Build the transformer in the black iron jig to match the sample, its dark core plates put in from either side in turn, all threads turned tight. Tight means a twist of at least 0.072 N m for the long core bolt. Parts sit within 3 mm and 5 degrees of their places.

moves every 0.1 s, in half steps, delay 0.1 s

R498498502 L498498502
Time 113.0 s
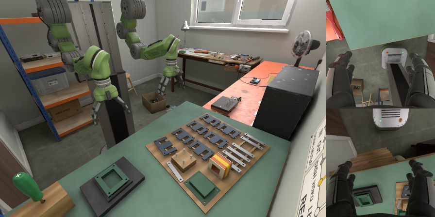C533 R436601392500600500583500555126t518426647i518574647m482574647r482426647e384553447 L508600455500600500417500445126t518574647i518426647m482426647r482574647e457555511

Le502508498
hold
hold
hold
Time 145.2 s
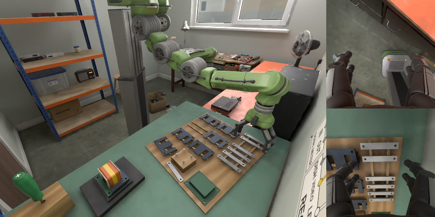C533 R588619367500600500560500420109t518437647i518562647m482563647r482437646e530559419 L590636558500600500479500402126t518574647i518426647m482426647r482574647e513582564

Ri500496500m500496500r500505500
Rt500501500i500498500m500498500r500502500
Rt500504500i500493501m500493501r500507501
Rt500501500i500499500m500498500r500501500
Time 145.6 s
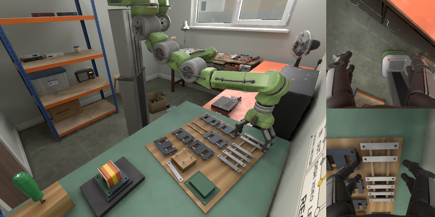C533 R588619367500600500560500420101t518442647i518559647m482559647r482442647e530559419 L590636558500600500479500402126t518574647i518426647m482426647r482574647e513582564

Rt500501500i500495500m500495500r500505500
Rt500499499i500502499m500502499r500497499
R498500502
R500514504500502500500t500499500
R501526506m500501500
R499526506
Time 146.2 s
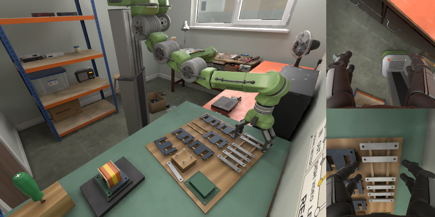C533 R588622368500600500559500420098t518442647i518557646m482557646r482443647e531559419 L590636559500600500479500402126t518574647i518426647m482426647r482574647e513582564

R500520502
R502510496
R505500492498500500500
R502498496
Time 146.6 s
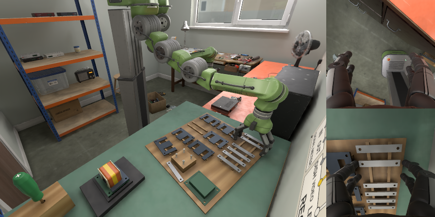C533 R589626367500600500559500419099t518442647i518557646m482557646r482443646e532557418 L590636558500600500479500402126t518574647i518426647m482426647r482574647e513582564

hold
R498502504
R495506506
hold
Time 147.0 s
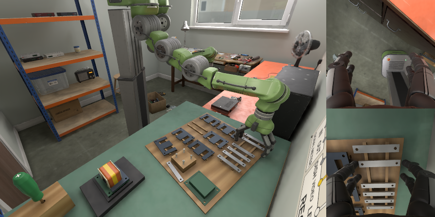C533 R590626367500600500559500419099t518442647i518557646m482557646r482443646e532557418 L590636558500600500479500402126t518574647i518426647m482426647r482574647e513582564

hold
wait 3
Rt500504500i500497500m500497500r500503500
Rt500506500i500494500m500495500r500505500
Rm500495500r500505500
